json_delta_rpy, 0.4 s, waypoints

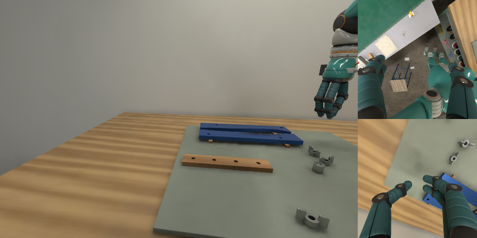R 198 -727 949, 0 -1 -100, 37 93 -1, 22, tips 0 -20 146, 12 19 147, -12 19 147. L 327 330 1317, 0 0 -100, 0 -100 0, 126, tips 0 75 145, 12 -74 147, -12 -74 147. Base. Head -46 16. Camera 173 -67 1068, 67 -69 -28, -72 -70 0

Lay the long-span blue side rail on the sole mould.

{"right": {"position": {"x": 17.6, "y": 6.2, "z": -0.4}, "rotation": {"roll": 0.0, "pitch": 0.0, "yaw": -9.3}, "grip": 0.38, "thumb": {"thumb_x": 0.0, "thumb_y": -15.3, "thumb_z": 0.0}, "index": {"index_x": 0.0, "index_y": 15.1, "index_z": 0.0}, "middle": {"middle_x": 0.0, "middle_y": 15.7, "middle_z": 0.0}}, "left": {"position": {"x": 0.2, "y": 0.0, "z": -0.1}}}
